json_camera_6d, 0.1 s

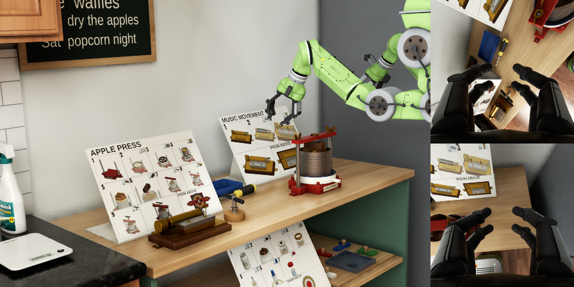R 591 -199 2315, -38 68 63, 77 -15 62, 35, tips 18 -26 146, 18 25 147, -18 26 147, -18 -25 147. L 217 -91 1981, -34 80 50, 83 50 -24, 35, tips 19 25 146, 18 -25 147, -18 -25 147, -18 25 146. Base. Camera 592, -4 -98 -19
{"right": {"position": [0.591, -0.199, 2.315], "rotation": [-0.517, -0.719, 0.464, 0.767, -0.149, 0.624], "gripper": 0.035, "thumb": [0.018, -0.026, 0.146], "index": [0.018, 0.025, 0.147], "middle": [-0.018, 0.026, 0.147], "ring": [-0.018, -0.025, 0.147]}, "left": {"position": [0.217, -0.091, 1.981], "rotation": [0.436, -0.334, 0.836, 0.834, 0.499, -0.235], "gripper": 0.035, "thumb": [0.019, 0.025, 0.146], "index": [0.018, -0.025, 0.147], "middle": [-0.018, -0.025, 0.147], "ring": [-0.018, 0.025, 0.146]}, "base": [0.000, 0.000, 0.000]}

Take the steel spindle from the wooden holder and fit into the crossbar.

{"right": {"position": [0.591, -0.199, 2.316], "rotation": [-0.517, -0.719, 0.464, 0.767, -0.149, 0.624], "gripper": 0.036, "thumb": [0.018, -0.026, 0.146], "index": [0.018, 0.025, 0.147], "middle": [-0.018, 0.026, 0.147], "ring": [-0.018, -0.026, 0.147]}, "left": {"position": [0.209, -0.095, 1.970], "rotation": [0.136, -0.502, 0.854, 0.919, 0.386, 0.081], "gripper": 0.035, "thumb": [0.019, 0.026, 0.146], "index": [0.018, -0.026, 0.147], "middle": [-0.018, -0.025, 0.146], "ring": [-0.018, 0.026, 0.146]}, "base": [0.000, 0.000, 0.000]}
